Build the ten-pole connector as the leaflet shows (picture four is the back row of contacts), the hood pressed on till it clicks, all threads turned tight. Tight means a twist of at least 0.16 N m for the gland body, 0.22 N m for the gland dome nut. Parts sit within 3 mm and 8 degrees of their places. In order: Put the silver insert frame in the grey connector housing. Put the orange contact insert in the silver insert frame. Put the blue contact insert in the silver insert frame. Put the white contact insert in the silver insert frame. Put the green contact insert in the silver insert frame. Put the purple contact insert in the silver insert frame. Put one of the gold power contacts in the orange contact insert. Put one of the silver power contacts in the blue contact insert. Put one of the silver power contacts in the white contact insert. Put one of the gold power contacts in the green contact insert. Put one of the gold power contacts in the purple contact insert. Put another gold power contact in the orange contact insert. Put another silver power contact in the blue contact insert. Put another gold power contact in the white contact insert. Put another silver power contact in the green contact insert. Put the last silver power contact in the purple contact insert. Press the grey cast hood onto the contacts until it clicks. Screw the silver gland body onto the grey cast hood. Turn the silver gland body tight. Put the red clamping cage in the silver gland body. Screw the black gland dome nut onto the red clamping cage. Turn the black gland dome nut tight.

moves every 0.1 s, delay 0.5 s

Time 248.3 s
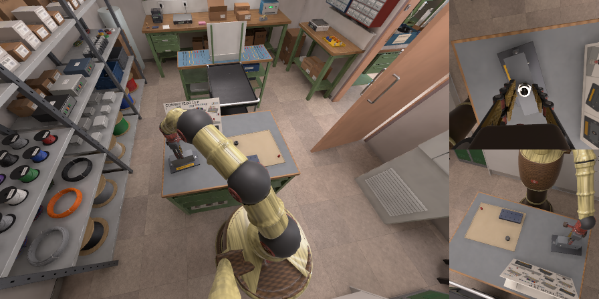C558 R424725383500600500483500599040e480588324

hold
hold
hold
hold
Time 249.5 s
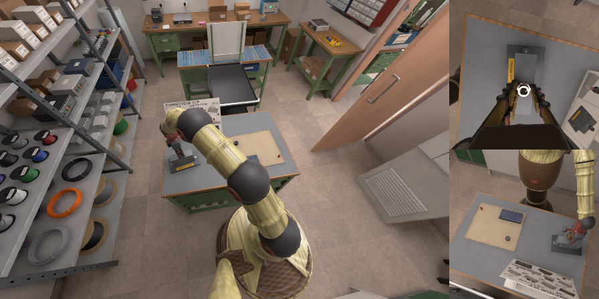C558 R424725383500600500456500590030e480587324

R501498498500557500500
R501498498501556500500
R501498498501556500500
R501498498501556499500
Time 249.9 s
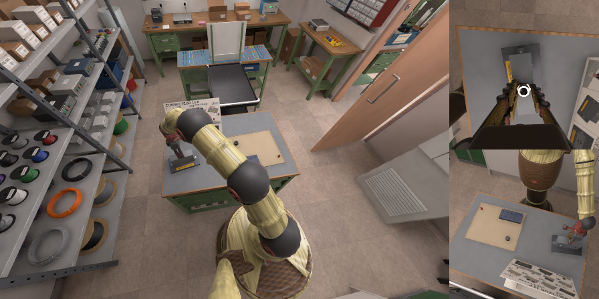C558 R424725383501600500483500599030e480587324

R501498498500556499500
R501498499500556499500
R501498499500557499500
R501498499500557499500
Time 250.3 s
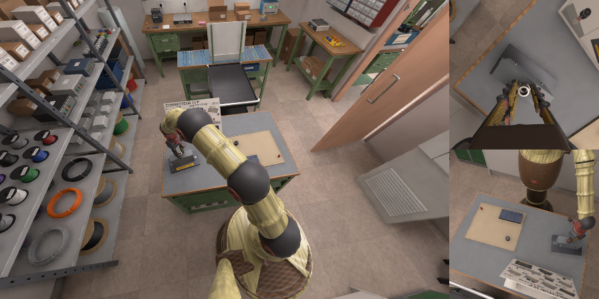C558 R424725383500600500559500581030e480587324

R501498499500557499500
R501498499500556499500
R501499499500556499500
R502499499500557499500
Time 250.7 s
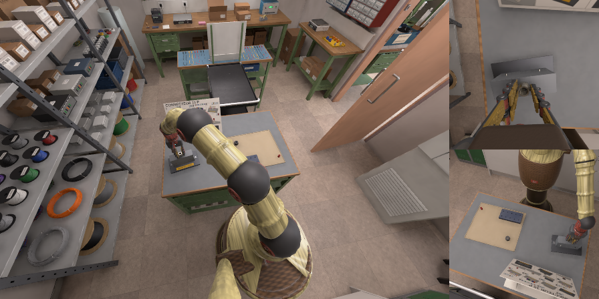C558 R424725383500600500599500515030e480587324

R502499499500557499500
R502499499500555499500
R502499499500546499500
R502499499500537499500
